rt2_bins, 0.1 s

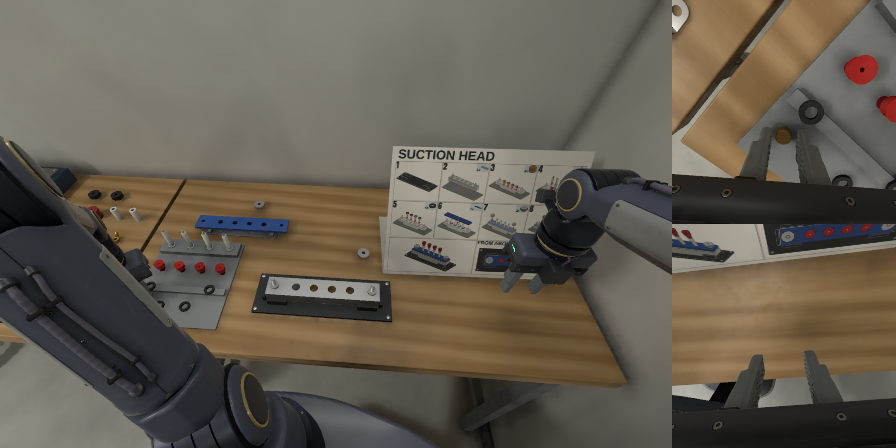R 439 -183 141, 0 0 -100, 29 -96 0, 40. L 201 551 23, 0 0 -100, 81 -59 0, 24. Base. Camera 46 29 632, 63 24 -74, 36 -93 0

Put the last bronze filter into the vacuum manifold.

0 128 128 128 128 128 128 163 128 128 127 128 128 128 199 128 128 128
